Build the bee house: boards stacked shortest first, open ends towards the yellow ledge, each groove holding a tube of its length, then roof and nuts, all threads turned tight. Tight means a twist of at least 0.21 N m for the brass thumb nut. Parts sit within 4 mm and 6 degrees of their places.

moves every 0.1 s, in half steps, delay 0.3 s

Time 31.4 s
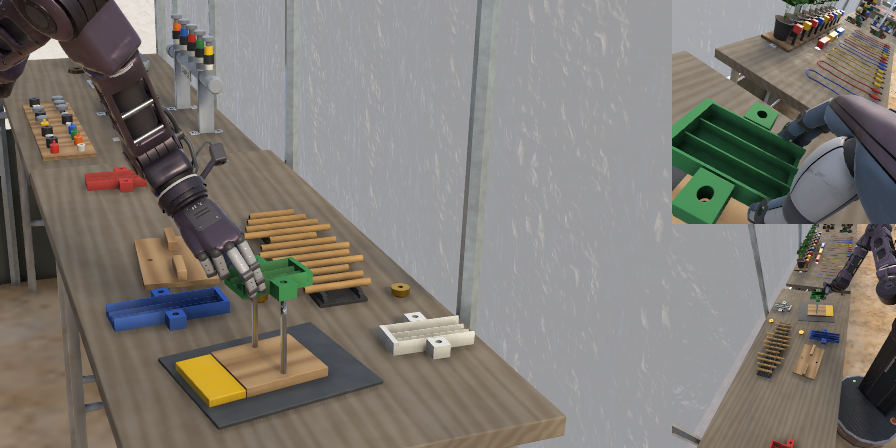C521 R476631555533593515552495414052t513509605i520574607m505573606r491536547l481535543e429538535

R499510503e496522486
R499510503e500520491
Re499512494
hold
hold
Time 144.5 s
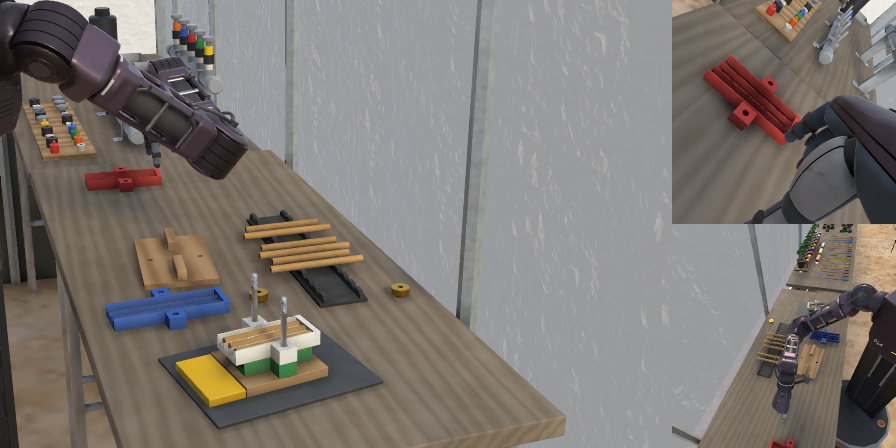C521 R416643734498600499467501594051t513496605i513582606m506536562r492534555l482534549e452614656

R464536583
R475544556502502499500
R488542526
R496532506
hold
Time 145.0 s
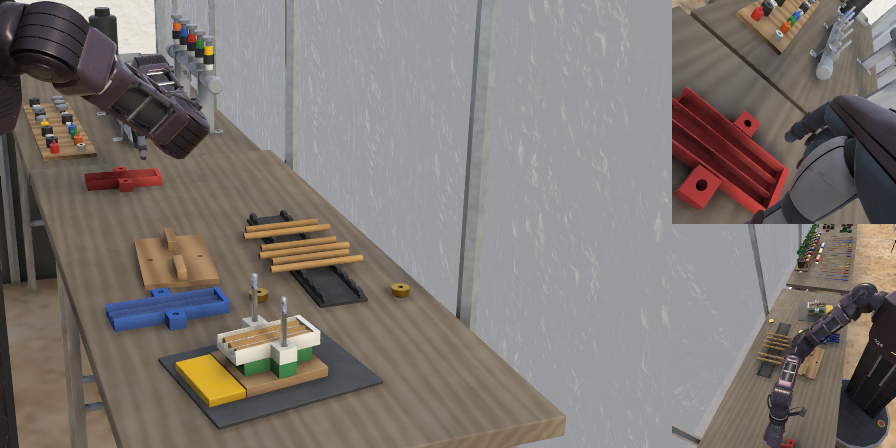C521 R406649757500600499468501595051t513496605i513582606m506536562r492534555l482534549e435611674

hold
hold
hold
hold
hold
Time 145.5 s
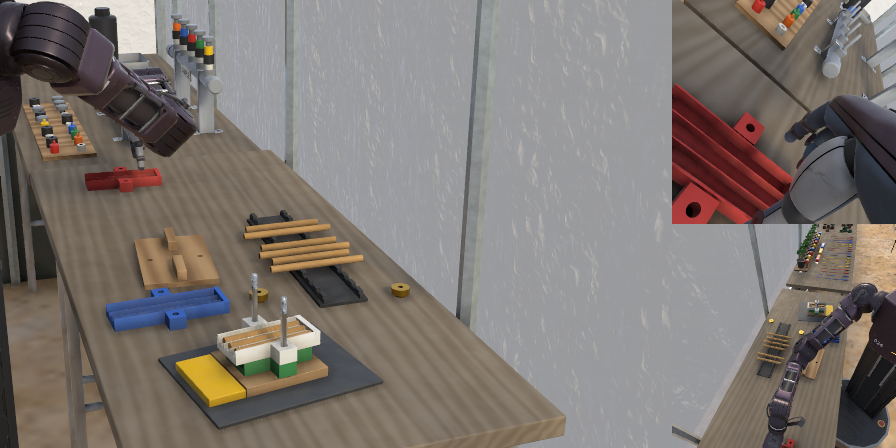C521 R405654759500600500469500595051t513496605i513582606m506536562r492534555l482534549e433612674

R497498495
hold
hold
R499500498
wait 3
Rt500499500i501502500m499501506
Rt500497499i504504499m499507523
Rt500495499i506505499m499530539
Rt500495499i506504499m501542536
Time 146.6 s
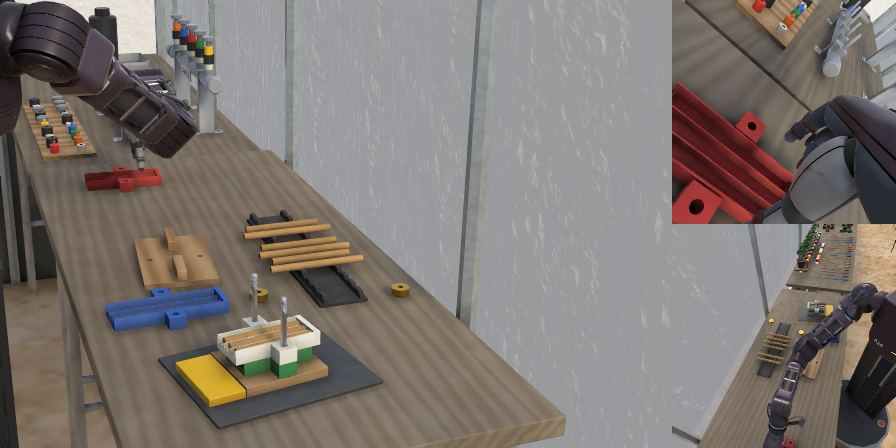C521 R405654758500600500469500595051t513495605i513582606m505536562r492534555l482534549e433613673

Ri502505498m501539519
Ri502504499m500526504
Rm500516499
hold
R496502497t500504501i500495501m500497500l501499501
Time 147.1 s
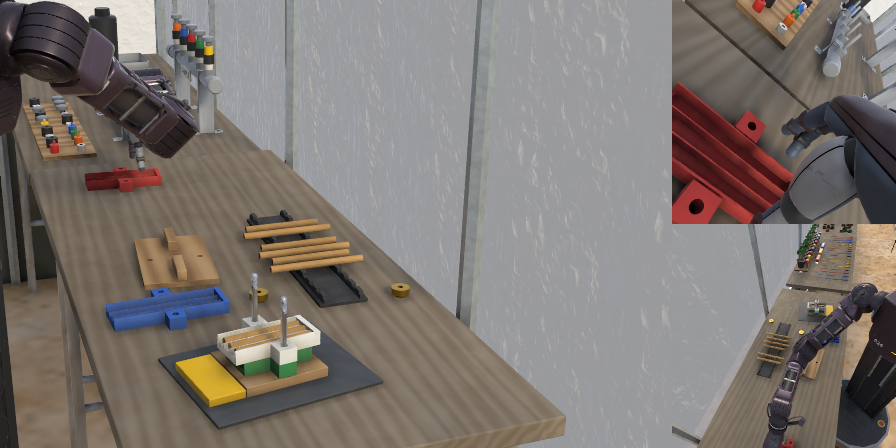C521 R405654758500600500469500595080t513490603i519587605m505578606r492534555l482534549e433613673

R496510497i500495501m500495500
R499520498t500508501i500496500m500495500
R500530500t500507500i500500499m500495500
R497534499i500502498m500495500
R497532499t500504500i500503498m500495500
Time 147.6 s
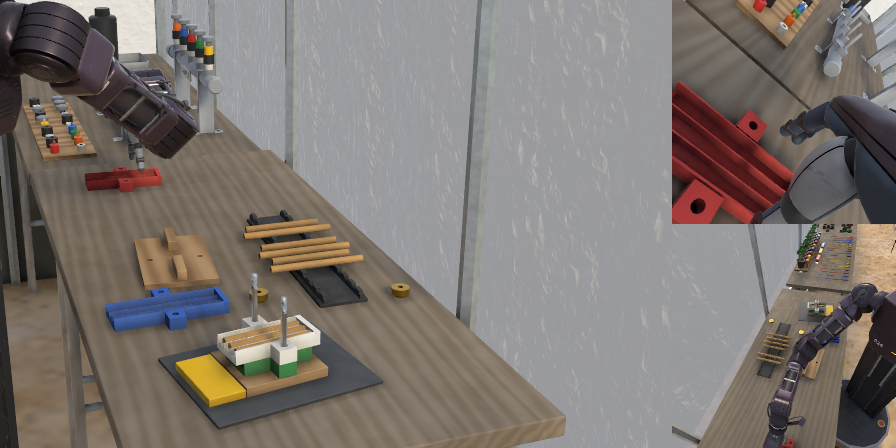C521 R405655758500600500469500595076t513493604i520581607m505584605r492534555l482533550e433613673

R496524497t500506500i500503498m500495500
Rt500506500i500503498m500495500
Rt500505500i501508498m500495500
Rt500505500m500495500
Rt500505500m500495500
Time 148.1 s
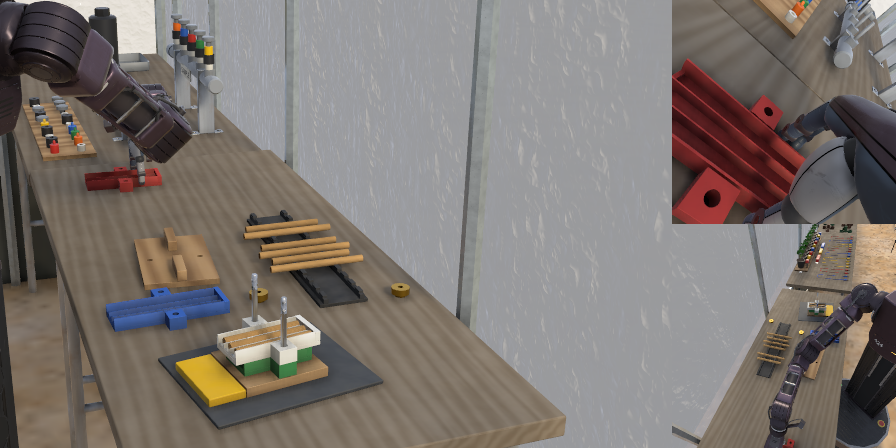C521 R405662758500600500469500595062t513503604i519579607m505577605r492534555l482533550e431615672

Rt500507500i500499500m500497500
Rt501519499i499492502m500492499r500500498l500500498
Rt502529495i499486503m500486497
Rt501529494i499487502m500483497r500500497
Rt501527494i499489501m500479496l501500498
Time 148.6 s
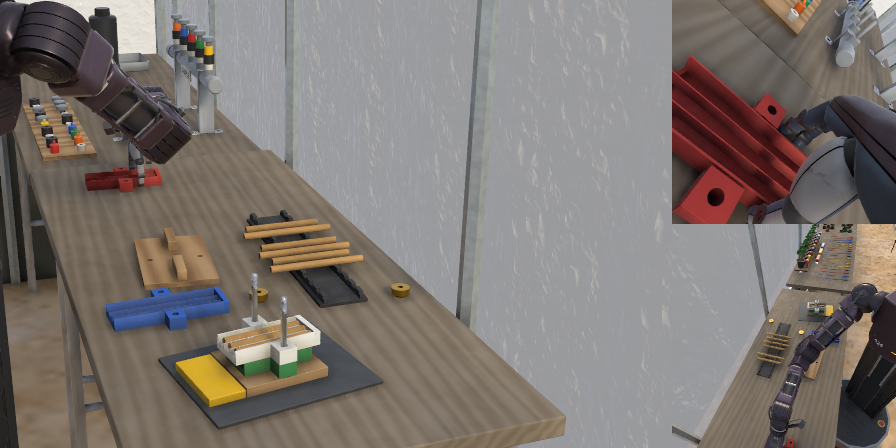C521 R405663758500600500469500595060t513507604i520585606m505574605r492534555l482533550e431615672

R497494499m500478496r500500498
R497478499r500500498l501500498
R497456499t500528493i500492500r500500498l500500498
R499430498
R497410499i500493501m500480496r500500498l500500498
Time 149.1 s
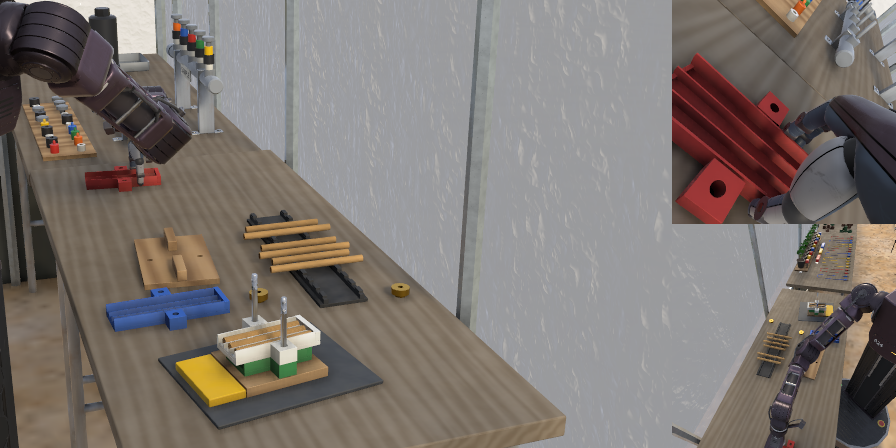C521 R405662758500600500469500595052t514510605i519577607m505575605r492534552l483533547e431615672

R497394499
R497390499
R497392499r500501498l500501499e529444519
R497402499e536432521
R499426498e534434517
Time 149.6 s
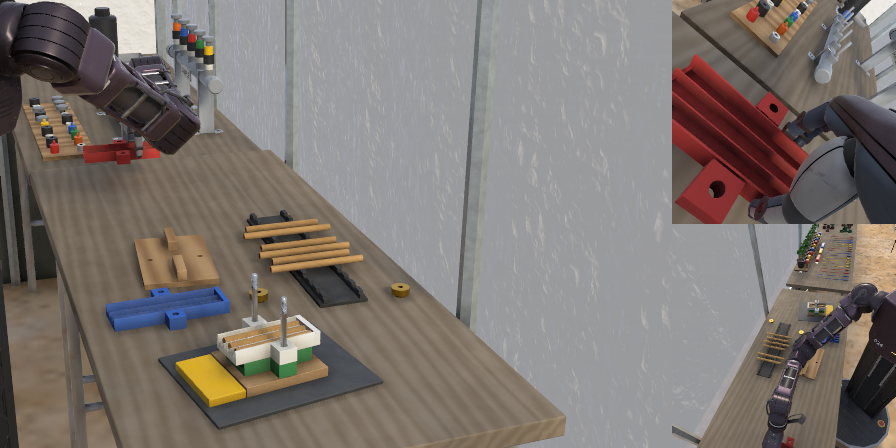C521 R405643758500600500469500595053t514511605i520577607m505575605r492534549l482533544e436608675

R497452499e522454509
R497476499e511476504
Rt499528493r499501499l500501499
hold
hold
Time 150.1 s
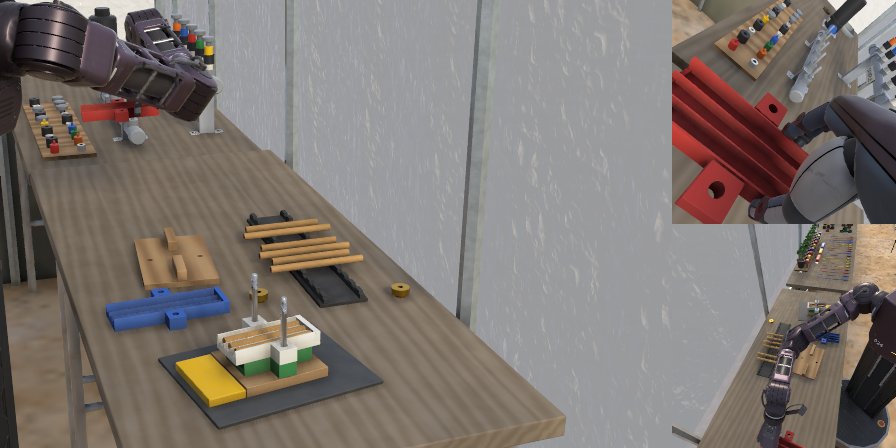C521 R405625758500600500469500595053t514511605i520577608m505575605r492535548l482534543e442596678

B498499500
B490493500
B477484501
B465475501
B458471501
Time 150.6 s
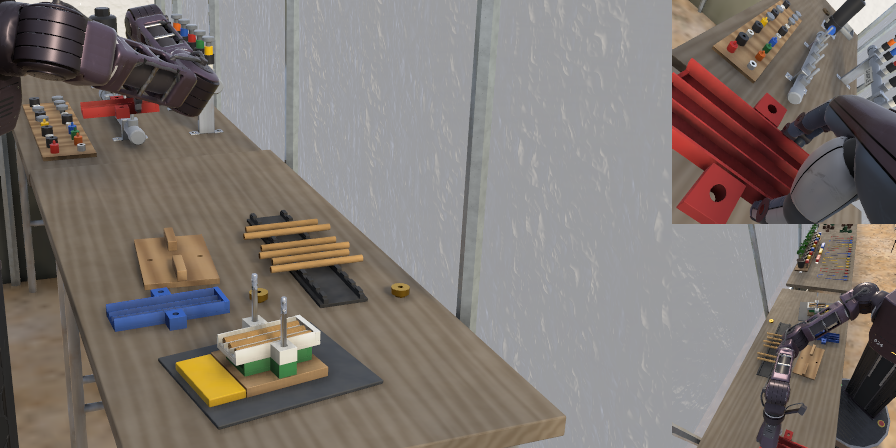C521 R405624758500600500469500595053t512510605i520577608m505575605r491536547l482535542e443596677

B457470501
Rt502528494r500501500 B462474502
B473481501
B488492501
hold
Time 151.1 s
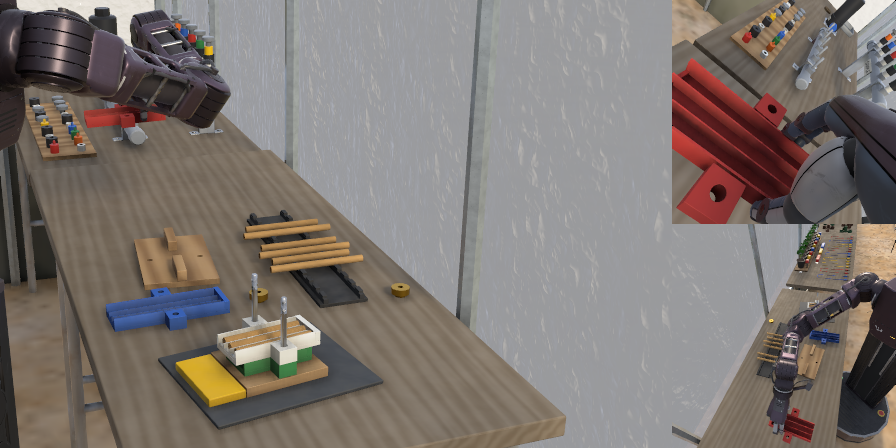C521 R413624735500600500469500595053t512510605i520577608m505575605r491536547l482535542e451596654

hold
hold
hold
hold
hold
